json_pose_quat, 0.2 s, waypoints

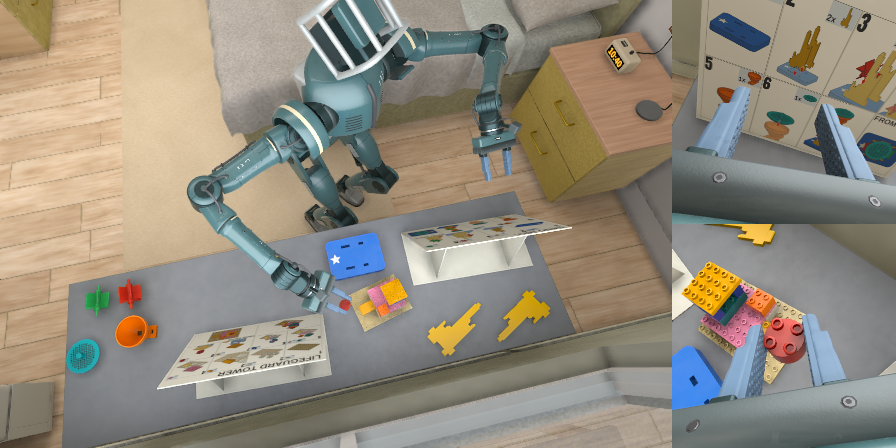R 471 -473 168, 72 31 -62, 39 -92 -1, 30. L 553 114 259, 71 -41 -57, -50 -87 1, 55. Base. Camera 585 -601 1256, -26 25 -93, 73 69 -2
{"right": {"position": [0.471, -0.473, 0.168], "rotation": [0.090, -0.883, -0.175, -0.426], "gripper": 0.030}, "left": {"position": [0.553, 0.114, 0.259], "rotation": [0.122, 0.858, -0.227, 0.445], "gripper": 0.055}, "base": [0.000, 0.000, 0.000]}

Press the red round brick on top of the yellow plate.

{"right": {"position": [0.494, -0.453, 0.168], "rotation": [0.086, -0.884, -0.168, -0.426], "gripper": 0.018}}
